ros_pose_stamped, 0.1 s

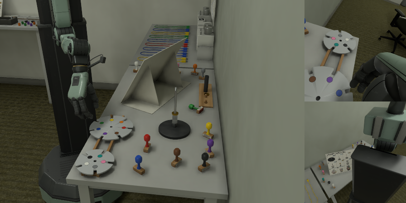R 518 56 99, -2 32 -95, 75 -62 -23, 46, tips 20 25 148, 31 88 150, 8 90 149, -14 48 79. Base. Camera 1638 -38 728, -84 27 -47, 31 95 0
pose: {position: {x: 0.5180, y: 0.0562, z: 0.0993}, orientation: {x: -0.898, y: -0.409, z: -0.057, w: 0.155}}
gripper: {position: 0.0456}
thumb: {thumb_x: 0.0196, thumb_y: 0.0247, thumb_z: 0.1484}
index: {index_x: 0.0306, index_y: 0.0885, index_z: 0.1498}
middle: {middle_x: 0.0079, middle_y: 0.0903, middle_z: 0.1494}
ring: {ring_x: -0.0138, ring_y: 0.0482, ring_z: 0.0789}
base: {forward: 0.0000, left: 0.0000, turn_left: 0.000}

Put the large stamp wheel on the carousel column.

pose: {position: {x: 0.5168, y: 0.0548, z: 0.0950}, orientation: {x: -0.942, y: -0.292, z: -0.047, w: 0.157}}
gripper: {position: 0.0499}
thumb: {thumb_x: 0.0196, thumb_y: 0.0214, thumb_z: 0.1490}
index: {index_x: 0.0306, index_y: 0.0901, index_z: 0.1500}
middle: {middle_x: 0.0079, middle_y: 0.0906, middle_z: 0.1493}
ring: {ring_x: -0.0132, ring_y: 0.0482, ring_z: 0.0795}
base: {forward: -0.0002, left: 0.0000, turn_left: 0.000}
